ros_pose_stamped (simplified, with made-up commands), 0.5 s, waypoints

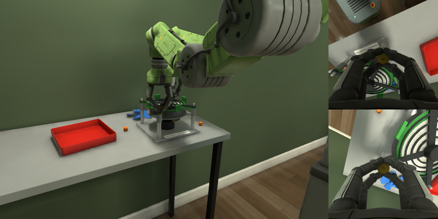R 608 -66 957, 0 0 -100, -41 91 0, 0, tips 19 -5 146, 18 8 146, -18 6 146, -18 -7 145. L 456 110 958, 0 0 -100, 46 89 0, 0, tips 19 6 146, 18 -7 146, -18 -7 145, -18 7 145. Base. Camera -171 515 1205, 78 -53 -32, -56 -83 2
right_pose: {position: {x: 0.6075, y: -0.0664, z: 0.9569}, orientation: {x: 0.207, y: -0.978, z: 0.001, w: 0.001}}
right_gripper: {position: 0.0000}
right_thumb: {thumb_x: 0.0193, thumb_y: -0.0052, thumb_z: 0.1458}
right_index: {index_x: 0.0184, index_y: 0.0078, index_z: 0.1456}
right_middle: {middle_x: -0.0184, middle_y: 0.0059, middle_z: 0.1458}
right_ring: {ring_x: -0.0184, ring_y: -0.0066, ring_z: 0.1451}
left_pose: {position: {x: 0.4564, y: 0.1098, z: 0.9577}, orientation: {x: -0.238, y: -0.971, z: 0.000, w: 0.002}}
left_gripper: {position: 0.0000}
left_thumb: {thumb_x: 0.0192, thumb_y: 0.0064, thumb_z: 0.1458}
left_index: {index_x: 0.0184, index_y: -0.0070, index_z: 0.1457}
left_middle: {middle_x: -0.0184, middle_y: -0.0070, middle_z: 0.1455}
left_ring: {ring_x: -0.0184, ring_y: 0.0068, ring_z: 0.1447}
base: {forward: 0.0000, left: 0.0000, turn_left: 0.000}

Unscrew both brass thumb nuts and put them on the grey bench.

right_pose: {position: {x: 0.6069, y: -0.0664, z: 0.9576}, orientation: {x: 0.678, y: -0.735, z: 0.001, w: 0.001}}
right_thumb: {thumb_x: 0.0185, thumb_y: 0.0006, thumb_z: 0.1427}
right_index: {index_x: 0.0184, index_y: -0.0035, index_z: 0.1407}
right_middle: {middle_x: -0.0184, middle_y: -0.0045, middle_z: 0.1406}
right_ring: {ring_x: -0.0184, ring_y: 0.0025, ring_z: 0.1409}
left_pose: {position: {x: 0.4557, y: 0.1099, z: 0.9585}, orientation: {x: 0.321, y: -0.947, z: 0.000, w: 0.001}}
left_thumb: {thumb_x: 0.0188, thumb_y: 0.0003, thumb_z: 0.1426}
left_index: {index_x: 0.0184, index_y: 0.0035, index_z: 0.1412}
left_middle: {middle_x: -0.0184, middle_y: 0.0038, middle_z: 0.1405}
left_ring: {ring_x: -0.0184, ring_y: -0.0019, ring_z: 0.1409}
base: {forward: -0.0001, left: 0.0002, turn_left: 0.000}
